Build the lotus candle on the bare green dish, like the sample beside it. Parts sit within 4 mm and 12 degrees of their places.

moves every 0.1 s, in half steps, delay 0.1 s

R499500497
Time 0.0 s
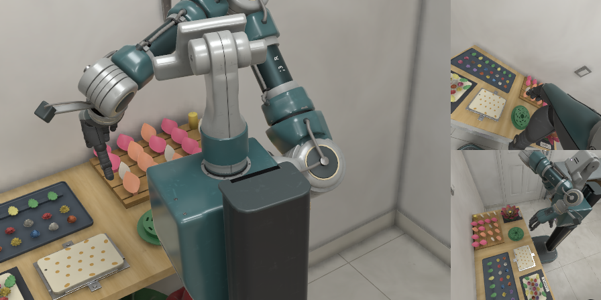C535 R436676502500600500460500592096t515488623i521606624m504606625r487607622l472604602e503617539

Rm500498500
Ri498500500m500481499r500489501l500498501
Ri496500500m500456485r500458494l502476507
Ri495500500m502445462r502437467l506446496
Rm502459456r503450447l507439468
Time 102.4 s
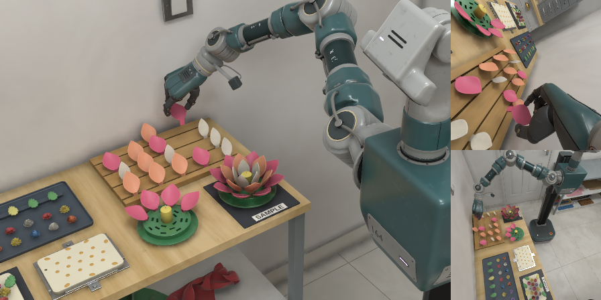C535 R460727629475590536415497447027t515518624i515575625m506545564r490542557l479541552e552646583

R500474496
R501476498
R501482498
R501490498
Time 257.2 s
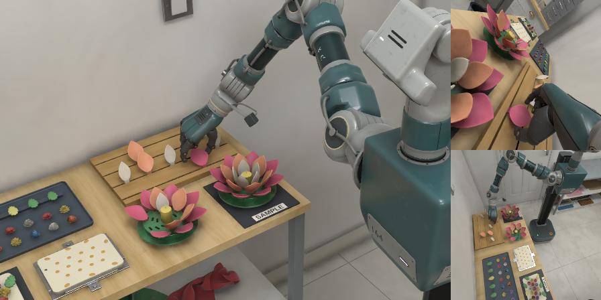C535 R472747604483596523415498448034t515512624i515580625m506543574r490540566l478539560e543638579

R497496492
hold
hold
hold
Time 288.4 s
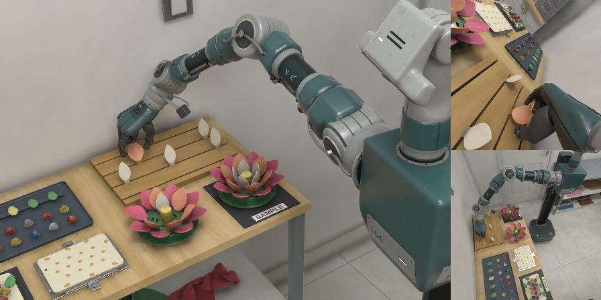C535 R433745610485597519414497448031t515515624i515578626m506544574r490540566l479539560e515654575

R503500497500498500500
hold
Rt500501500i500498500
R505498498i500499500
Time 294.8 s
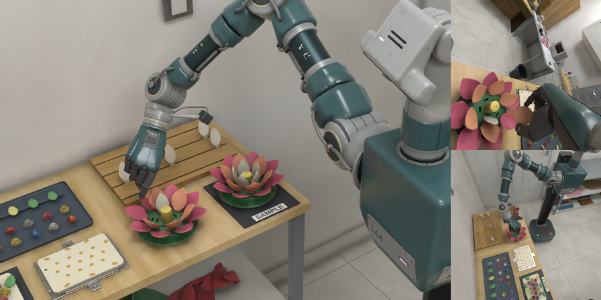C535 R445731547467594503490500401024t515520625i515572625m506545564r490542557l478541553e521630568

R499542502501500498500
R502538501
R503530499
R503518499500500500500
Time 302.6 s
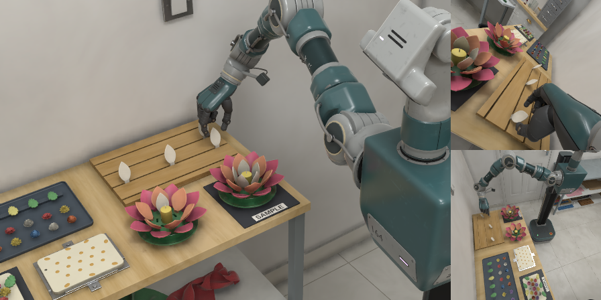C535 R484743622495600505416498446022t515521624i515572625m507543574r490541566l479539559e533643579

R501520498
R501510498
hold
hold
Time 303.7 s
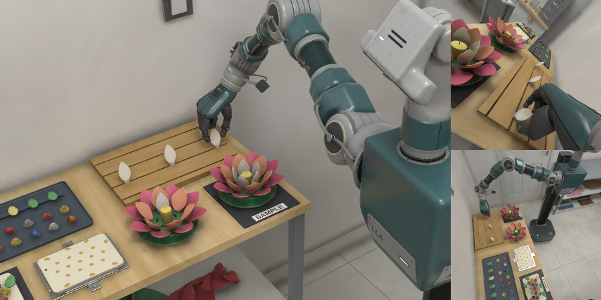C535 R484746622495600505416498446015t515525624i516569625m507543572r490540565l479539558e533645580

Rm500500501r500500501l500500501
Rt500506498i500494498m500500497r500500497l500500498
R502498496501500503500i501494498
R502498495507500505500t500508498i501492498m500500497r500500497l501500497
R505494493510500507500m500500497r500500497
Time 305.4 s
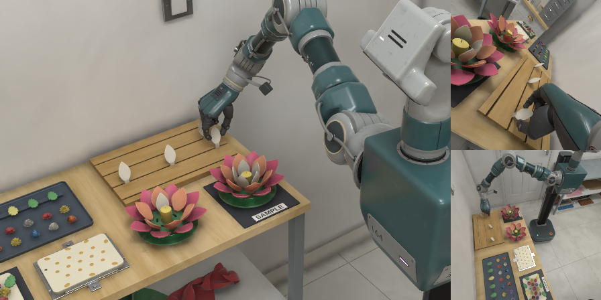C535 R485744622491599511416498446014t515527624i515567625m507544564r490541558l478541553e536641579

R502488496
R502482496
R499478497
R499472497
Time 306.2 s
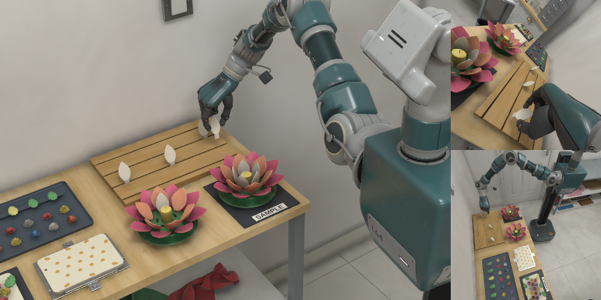C535 R485735622491599511416498446014t515527624i515567625m507544564r490541558l478541553e537634576

R502464496500496500500
R500470491500488500500
R497476488500478500500
R493486477497456501500
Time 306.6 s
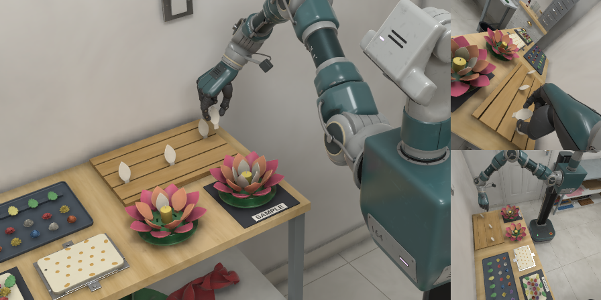C535 R485728621490599510419498441014t515527624i515567625m507544564r490541558l478541553e537631575

R490494467497436501500
R487498459498422499500
R486498452498412499500
R485498450498406499500
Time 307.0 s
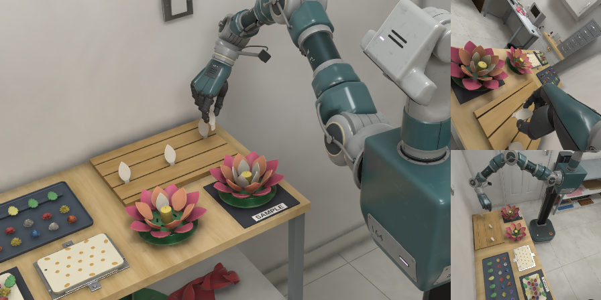C535 R482726615487599505450498413014t515527624i515567625m507544564r490541558l478541553e534636576

R485498450499406497500
R487500450499406497500e450538495
R486500452499406497500
R484498452501406498500
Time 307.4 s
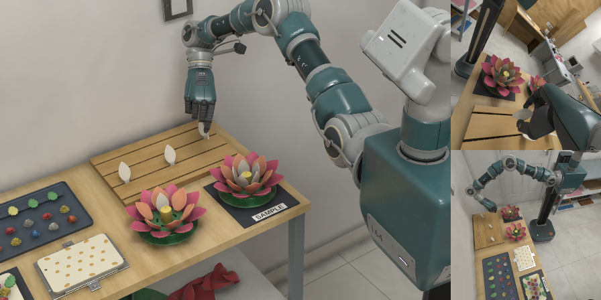C535 R479726603490599494528497404014t515527624i515567625m507544564r490541558l478541553e522644575

R485498450501406498500
R487498450501406498500
R486498452501406498500
R487498450501406498500e471484476
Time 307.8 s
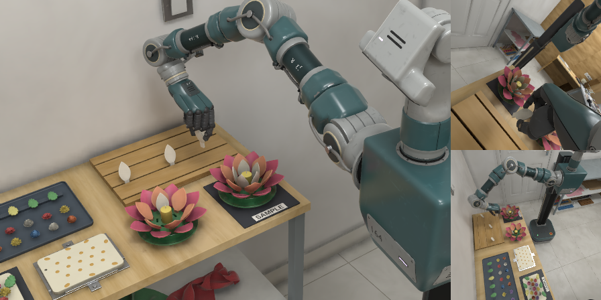C535 R475726592497599490584497445014t515527624i515567625m507544564r490541558l478541553e517643572

R487500450501406498500e473476473
R487498450501406498500
R487498450502406501500
R487498450502406501500
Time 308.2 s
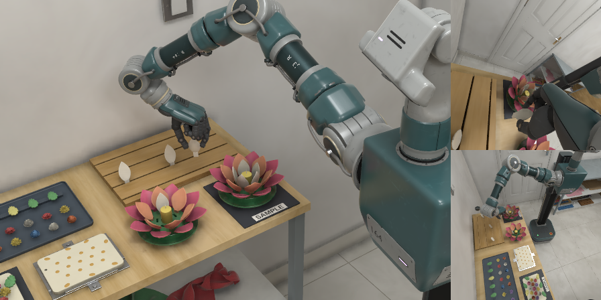C535 R471726582506600492599496514014t515527624i515567625m507544564r490541558l478541553e512636566

R487498450502406501500
R488500453502408501500
R488498453502408501500
R488498453501406503500e511464481
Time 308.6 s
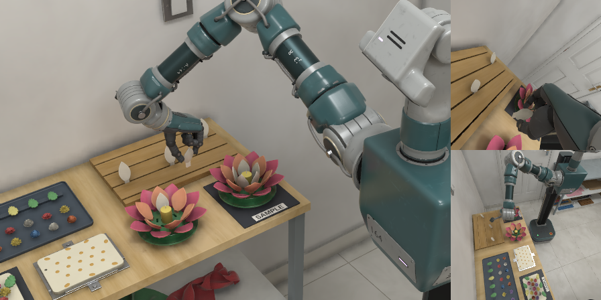C535 R468727571508600499565495575014t515527624i515567625m507544564r490541558l478541553e513628561

R489500451501406503500
R489500451499406502500
R488500453499408502500
R487498455499410502500
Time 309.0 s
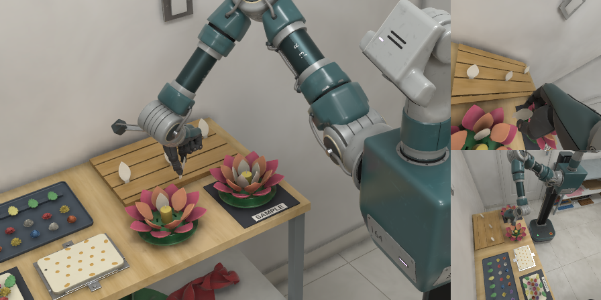C535 R464727560506600505499495600014t515527624i515567625m507544564r490541558l478541552e517621558

R488498458499416502500
R489500465498430504500
R492504473498448504500
R496506483499470502500
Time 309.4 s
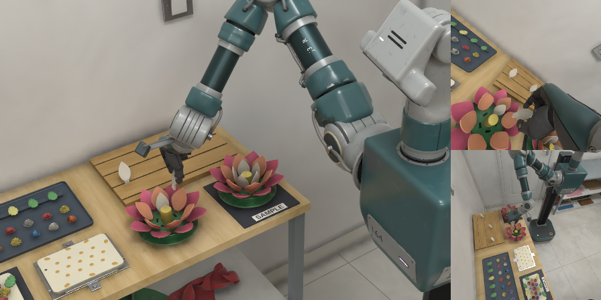C535 R462727552500600507445494583014t515527624i515567625m507544564r490541558l478541552e523619560

R500506491500486500500
hold
hold
R503498499499500502500
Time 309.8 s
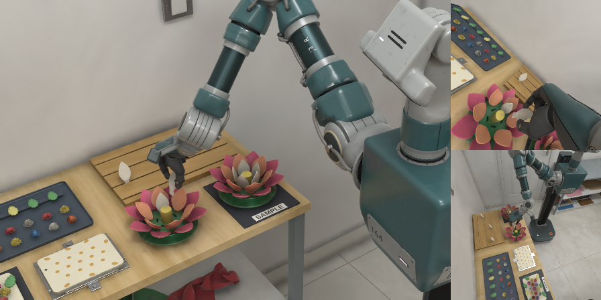C535 R461728550500600507436494577014t515527624i515567625m507544564r490541558l478541552e523619560

hold
hold
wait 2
R502498501
R504498502
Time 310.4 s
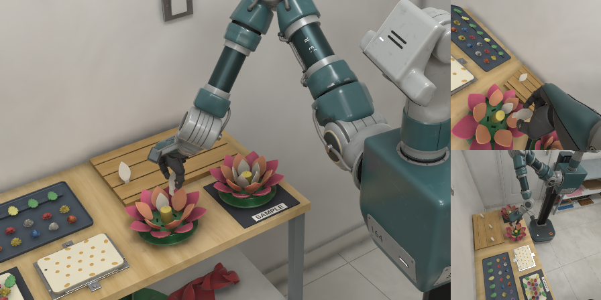C535 R461728550499600507436494577014t515527624i515567625m507544564r490541558l478541552e523619560

hold
hold
hold
R503502499e495500496
R503506497
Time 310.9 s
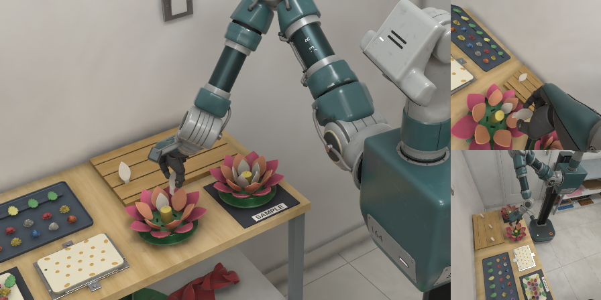C535 R461728551499600507436494577014t515527624i515567625m507544564r490541558l478541552e523619560

R502516495499498497500
R504526495497498497500
R503538497496500498500
R504544495496500498500
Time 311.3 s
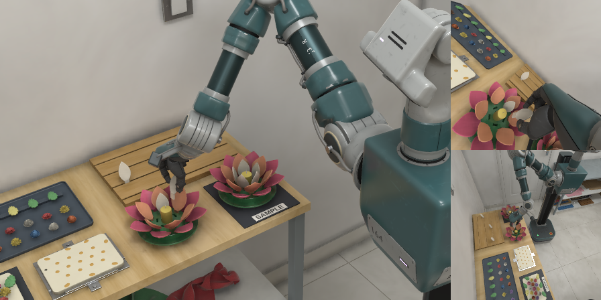C535 R461732550501600505436496576014t515527624i515567625m507544564r490541558l478541552e520623562

R503540497
R503530499
R503518499
R503510497
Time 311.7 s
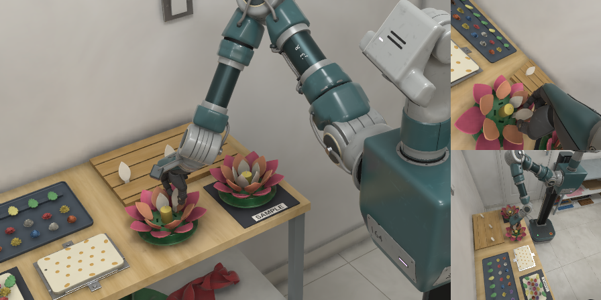C535 R462740550502600504436498576014t515527624i515567625m507544564r490541558l478541552e517629565

hold
hold
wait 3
R501500498500498500500
R501502498
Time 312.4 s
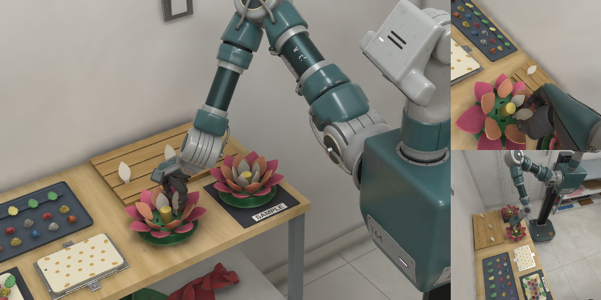C535 R462741550502600504435498576014t515527624i515567625m507544564r490541558l478541552e517630565

R501506498
R503508499
hold
R503500499
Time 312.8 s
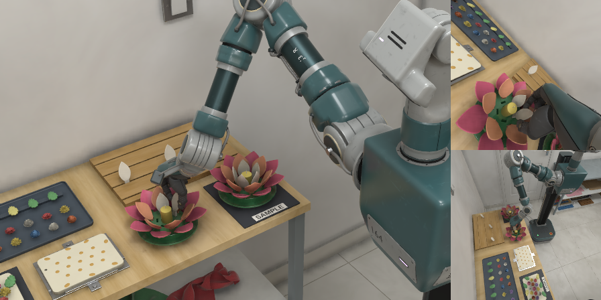C535 R462743550502600504435498576014t515527624i515567625m507544564r490541558l478541552e516631566

hold
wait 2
R503500499
R503502499
hold
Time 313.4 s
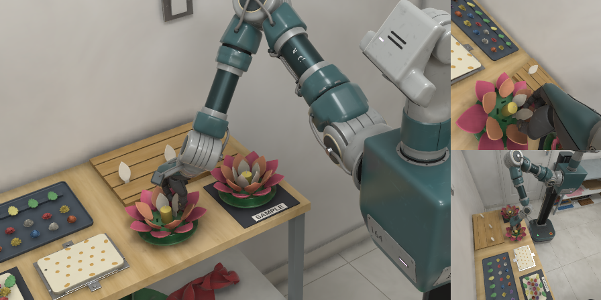C535 R462743550502600504435498576014t515527624i515567625m507544564r490541558l478541552e516632566

R501500498
R503500499t500504499i500497499
R503500499t499500500i500499500
Rt500499500i500501500
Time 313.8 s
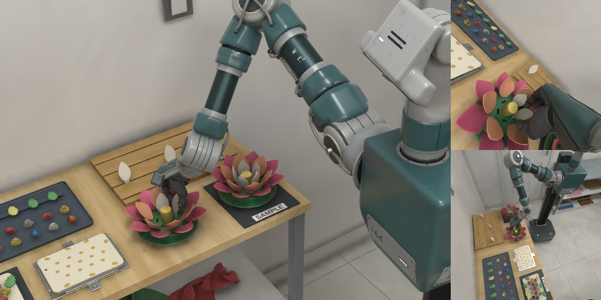C535 R462744550502600504435498576015t515526624i515568625m507544564r490541558l478541552e516632566

Rt500498500i500502500
Rt500498500i500502500
Rt500498500i500502500
Rt500497500m500500502r500500502l500499501
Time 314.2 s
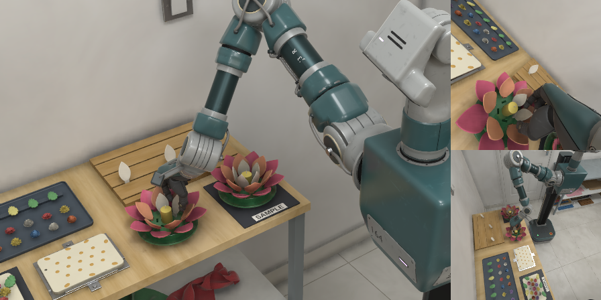C535 R461744550502600504435498576018t515524624i515570625m507544564r490541558l478541552e516632566

Rm500499505r500498503l500499504
Ri500501500m500500506r500498504
Rm499500506r500498503l500500503
Rm499500505r500500502
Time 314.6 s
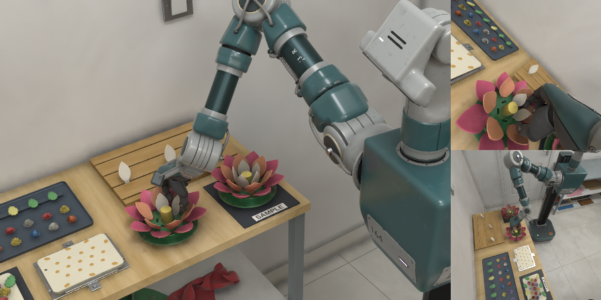C535 R461744550502600504435498576021t515522624i515571625m507544571r490539562l478540556e516632566

Rm500500502r500500502l500500502
Rm500500502
Rr500500502
R503496499
R503490499l501499501
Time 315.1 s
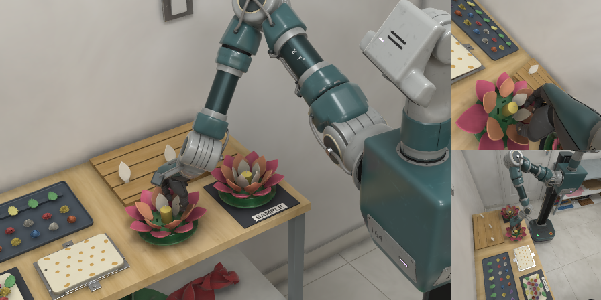C535 R461743550502600504435498576021t515522624i515572625m506544574r490539564l478540558e516632566

R503484499r500501501
R503478499r500501501
R503472499
R503470499
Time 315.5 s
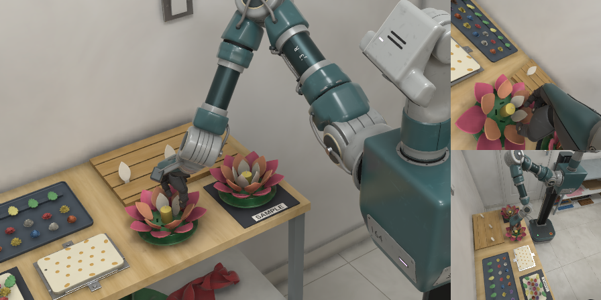C535 R461740550502600504435498576021t515522624i515572625m506544574r490540566l479539559e517629565

R504474500500504500500
R502480505500516500500t500499500i500501500e499486488
R500488511500532500500
R499494517502552501500
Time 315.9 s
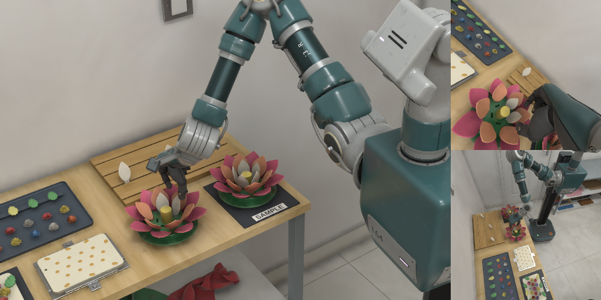C535 R462735551502600504441498581022t515521624i515572625m506544574r490540566l479539559e519624562

R500498524503570499500
R501498529501582498500
R500498530500588500500e466532498
R500498530500590500500
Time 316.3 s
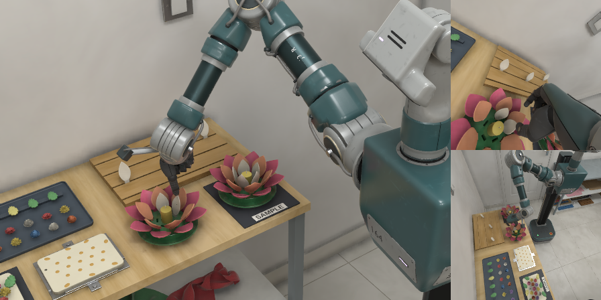C535 R461735557504600502501498600022t515521624i515573625m506544574r490540566l479539559e512630562

R500498530501592498500
R499498532501592498500
R499498532502590501500
R500498530500590500500
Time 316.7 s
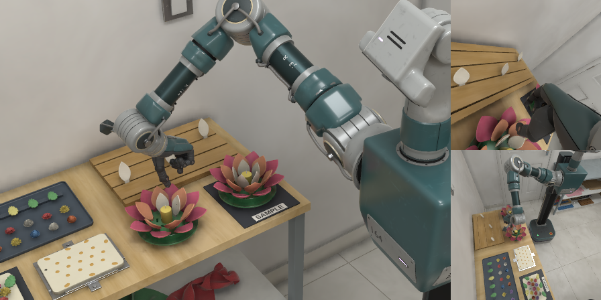C535 R460735565505600499565498576022t515521624i515573625m506544574r490540566l479539559e506638563

R502498531500592500500
R501498533500592500500
R499498532500590500500
R499498532500590500500
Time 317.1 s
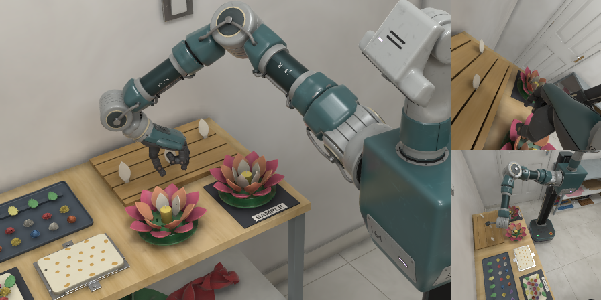C535 R459734571503600495597498525022t515521624i515573625m506544574r490540566l479539559e504645564

R499498532500590500500
R500500530499590502500
R502498531501590503500
R503498532502592501500
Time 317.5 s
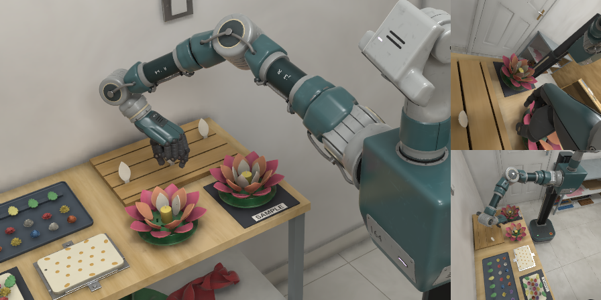C535 R458735580499600494587498450022t515521624i515573625m506544574r490540566l479539559e507655570

R503498532500592500500
R502498529500588500500
R504498526502582501500
R503498523502578501500e524476510
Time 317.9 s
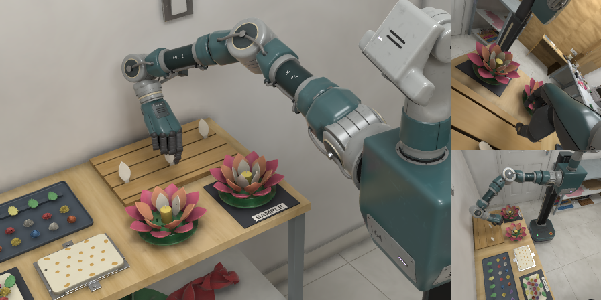C535 R458735587495600495537498407022t515521624i515573625m506544574r490540566l479539559e515658576

R504498526500582500500e521462503
R502498529500590500500
R502498531501592503500
R503500532502592501500
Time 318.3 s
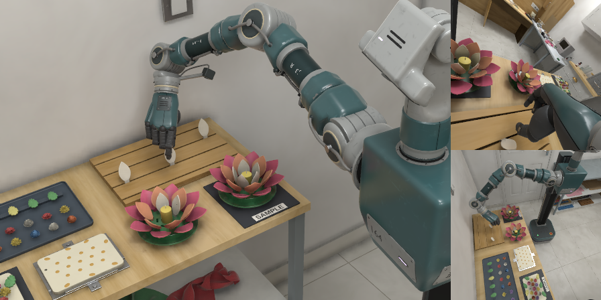C535 R457734594493600500473498404022t515521624i515573625m506544574r490540566l479539559e521647576

R503500532502588501500
R501500529502582501500
R499502522502568501500
R500506515502550501500
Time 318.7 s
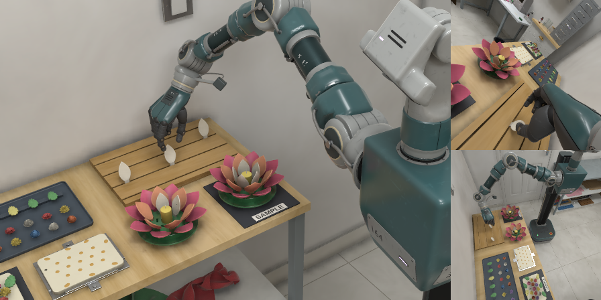C535 R457735600494600504423498437022t515521624i515573625m506544574r490540566l479539559e527637574

R500508509502528501500
R500508504500512500500
R500506500500504500500
hold
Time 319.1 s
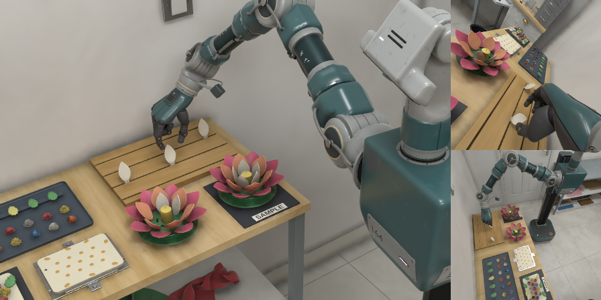C535 R457737602494600505414498448022t515521624i515573625m506544574r490540566l479539559e528637574

R502498496
hold
hold
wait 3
R500500500
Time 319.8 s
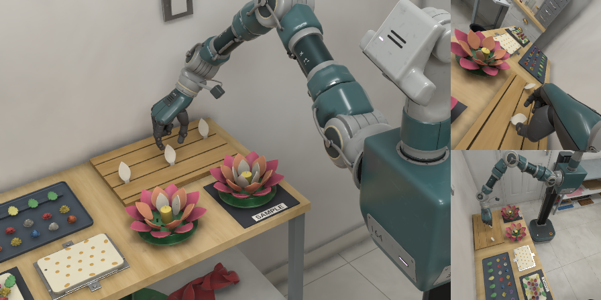C535 R457737602494600505415498448022t515521624i515573625m506544574r490540566l479539559e528636574

R498504505500498500500
R495510511
R493520510499498502500
R495530507
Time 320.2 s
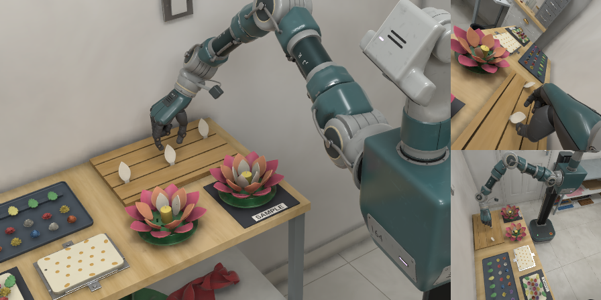C535 R456739604494600505415497447022t515521624i515573625m506544574r490540566l479539559e526640575

R498532504500498500500
R500528500
R502518496
R503508497
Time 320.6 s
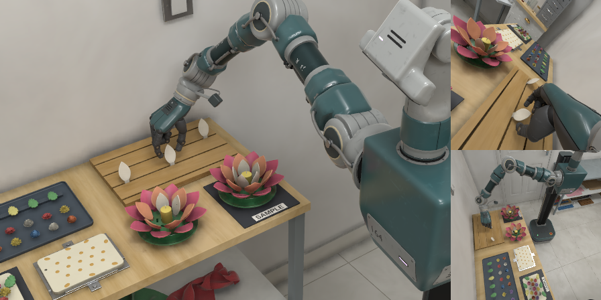C535 R455745605494600505416497446022t515521624i515573625m506544574r490540566l479539559e525645577

R503502499
hold
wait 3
R502500496t501502500i500499500
R502502495t501507499i501495499m500500498r500500498l500500499
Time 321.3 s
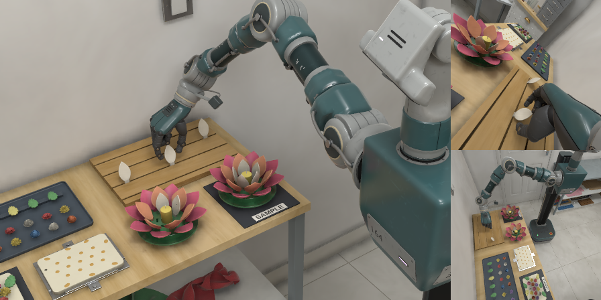C535 R455746605494600505416497446022t515521624i515573625m506544574r490540566l479539559e525646577

Rt500505500i500496500m500500501r500500501l500500501
Rt500504500m500500501r500500501l500500501
Rt500503501i499498501
Rt500498500i500496500
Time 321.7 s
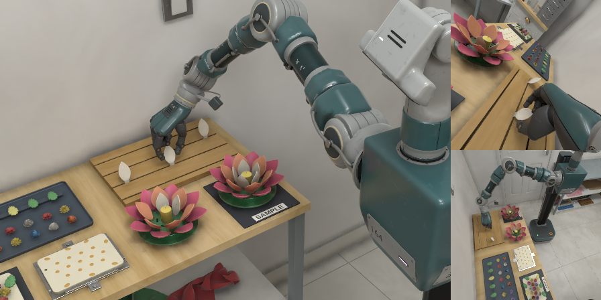C535 R455746604494600505416497446016t515526624i515570625m506543574r490540566l478539560e525646577

Rt500501500i500499500
Rt500506498i500495498m500500498r500500498l501500498
Rt501509498i501495499m500500497r500500497
Ri501494499m500500497l501500497
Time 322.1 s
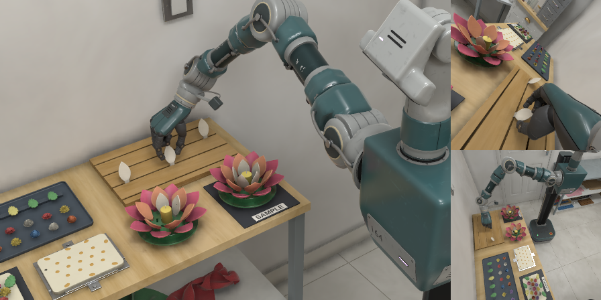C535 R455746604494600505416497446014t515526624i515568625m506544573r490540565l479539559e525646577

R502498496504500502500m500500497r500500497
R504496495507500505500t500506499i500493499m500500497r500500497l500500498
R505492493507500505500m500500497r500500497l500500498
R504488495505500502500m500500497r500500497l500500498
